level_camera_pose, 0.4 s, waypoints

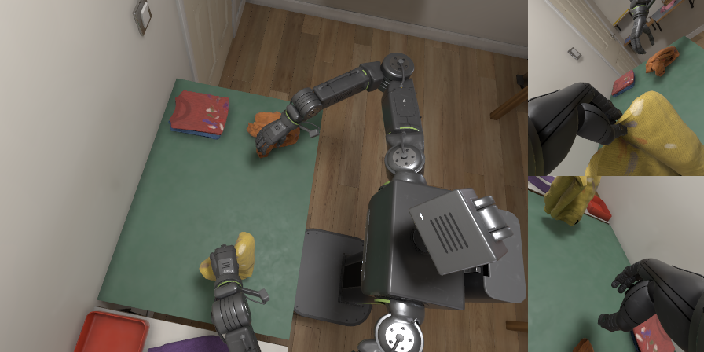R 87 952 463, -8 100 -4, -87 -9 -48, 44, tips 13 11 104, 18 67 105, 3 67 105, -10 68 102, -23 70 91. L -33 886 110, -5 97 25, 19 26 -95, 0, tips 12 -31 104, 18 -44 106, 3 -42 107, -11 -38 103, -23 -40 92. Base. Camera 1155, 6 93 36, 100 -7 0
R522738366492600496413491452044t500500500i500500500m500500500r500500500l500500500 L492722277495597525519526405000t500500500i500500500m500500500r500500500l500500500 B500500500

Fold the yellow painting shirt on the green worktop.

Rt500499500l500501500 L488718278489596525538528412000t505465480i498523488m502514492l500499500
